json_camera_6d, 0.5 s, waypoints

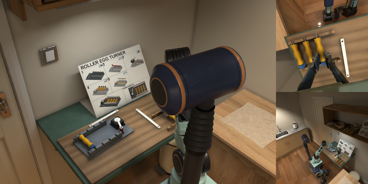R 162 104 1508, -1 81 59, -77 37 -52, 19. Camera 1030, 1 -81 -59
{"arm": {"position": [0.162, 0.104, 1.508], "rotation": [0.640, 0.456, -0.618, -0.768, 0.373, -0.520], "gripper": 0.019}}

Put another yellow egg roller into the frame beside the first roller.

{"arm": {"position": [0.115, 0.081, 1.461], "rotation": [0.892, 0.273, -0.360, -0.452, 0.520, -0.725], "gripper": 0.012}}
